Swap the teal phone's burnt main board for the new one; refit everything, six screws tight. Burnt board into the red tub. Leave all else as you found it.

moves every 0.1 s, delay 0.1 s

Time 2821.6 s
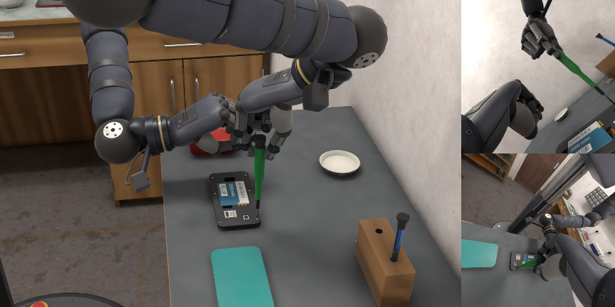C534 R514618428500599511407495537000t514538624i518562625m507545563r490543556l478542551e476542384 L513632458585549519449586506000t521456581i517452624m506456574r490460566l477462560e442594521

R499505499500501500500
R499505498500506500500
R499505498500512500500
R498505498500514500500e494500487
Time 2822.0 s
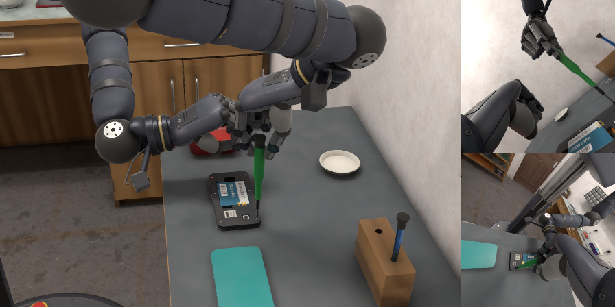C534 R514618429500599511409495540000t514538624i518562625m507545563r490543556l478542551e475542383 L513632458585549519449586506000t521456581i517452624m506456574r490460566l477462560e442594521

R498505498500513500500
R499505499500509500500t509522491
hold
hold
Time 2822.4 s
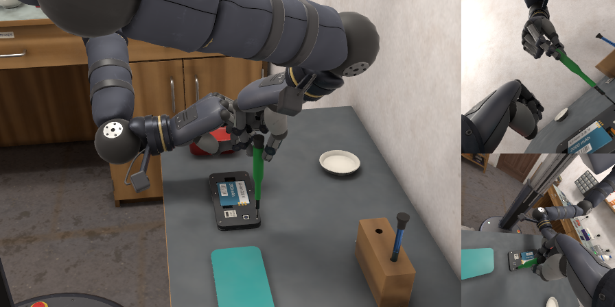C534 R513618428502599512417495556000t514538624i518562625m507545563r490543556l478542551e473541378 L513632458585549519449586506000t521456581i517452624m506456574r490460566l477462560e442594521

hold
R500505499499506501500
R499505498499512501500
R499505498500515500500
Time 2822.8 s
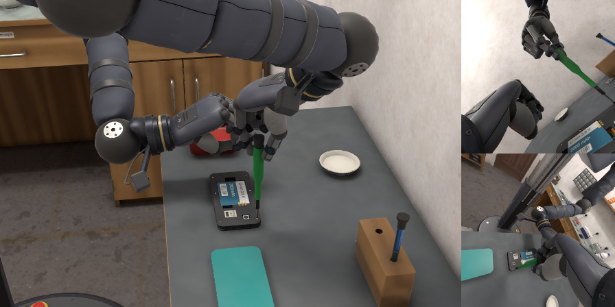C534 R514618428502599511420495560000t514538624i518562625m507545563r490543556l478542551e471541376 L513632458585549519449586506000t521456581i517452624m506456574r490460566l477462560e442594521

R499505498500514500500
R499505498500509500500
hold
Rt510522490i501480492
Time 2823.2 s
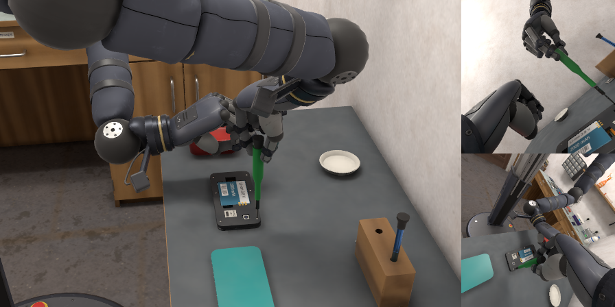C534 R513618428504599511430495571000t514538624i518562625m507545563r490543556l478542551e469542373 L513632458585549519449586506000t521456581i517452624m506456574r490460566l477462560e442594521

hold
hold
R500503500
R500502501
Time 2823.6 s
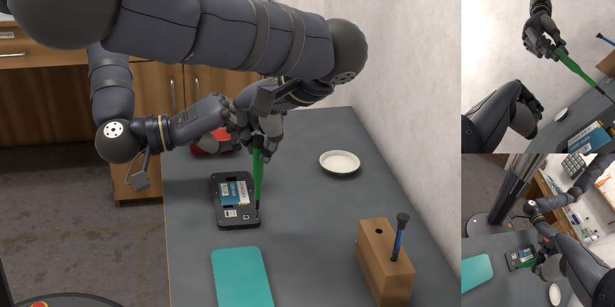C534 R513618428504599511431495572000t517538624i515562625m507545563r490543556l478542551e469542373 L513632458585549519449586506000t521456581i517452624m506456574r490460566l477462560e442594521

R500500502t505522491i503480493
R501499503t498520492
R501497502
R500496500t495519493i504479492
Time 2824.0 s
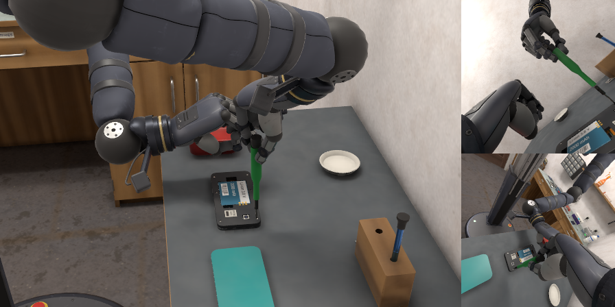C534 R514618429504599510431495572000t524539624i515562625m507545563r490543556l478542551e469542373 L513632458585549519449586506000t521456581i517452624m506456574r490460566l477462560e442594521

R499497499
hold
hold
hold
